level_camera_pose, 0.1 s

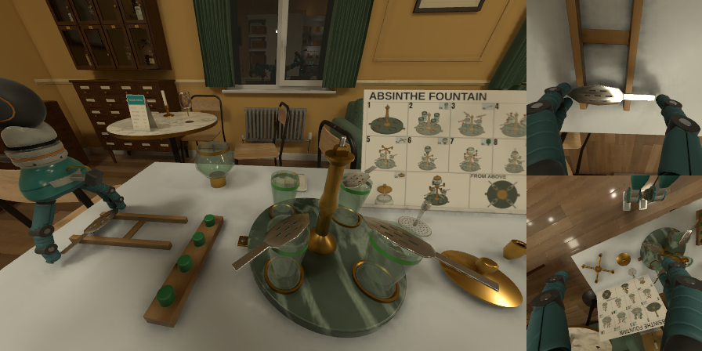R 343 -159 17, 0 100 0, -91 0 42, 126, tips 0 -75 146, 12 74 147, -12 74 147. L -363 272 266, 0 100 1, -10 1 -100, 122, tips 0 70 146, 12 -69 147, -12 -69 147. Base. Head 25 30. Camera 300, 0 50 87, 100 0 0
R586460254500600500409500542126t500500500i500500500m500500500 L409568316500600501490501400122t500500500i500500500m500500500 B500500500 E500500

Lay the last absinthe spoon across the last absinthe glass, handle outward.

L409569316500600501490501400116t500497499i500503499m500504499
